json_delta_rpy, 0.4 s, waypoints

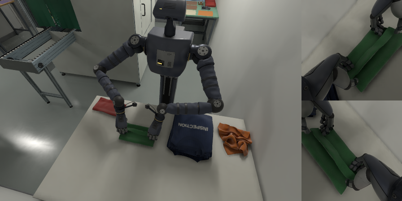R 517 -153 857, -14 -2 -99, 90 41 -13, 36, tips 15 22 124, 21 72 125, 4 72 126, -13 73 122, -28 75 109. L 495 41 858, -14 -2 -99, -97 20 13, 36, tips 15 -21 125, 21 -72 125, 4 -72 125, -13 -72 122, -27 -74 109. Base. Camera 960 198 1767, -62 -23 -75, -33 94 -1

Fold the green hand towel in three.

{"right": {"position": {"x": -88.1, "y": -10.4, "z": 17.6}, "rotation": {"roll": 0.5, "pitch": -1.6, "yaw": -0.1}, "thumb": {"thumb_x": 0.1, "thumb_y": -0.5, "thumb_z": 0.2}, "ring": {"ring_x": -0.2, "ring_y": -0.7, "ring_z": -0.4}, "little": {"little_x": 0.1, "little_y": 0.0, "little_z": 0.0}}, "left": {"position": {"x": -87.4, "y": -10.4, "z": 16.8}, "rotation": {"roll": 0.5, "pitch": -2.1, "yaw": 0.0}, "grip": 0.38, "thumb": {"thumb_x": -0.4, "thumb_y": 0.7, "thumb_z": -0.5}, "middle": {"middle_x": 0.4, "middle_y": 0.1, "middle_z": -0.5}, "little": {"little_x": -0.3, "little_y": 0.6, "little_z": 0.0}}}
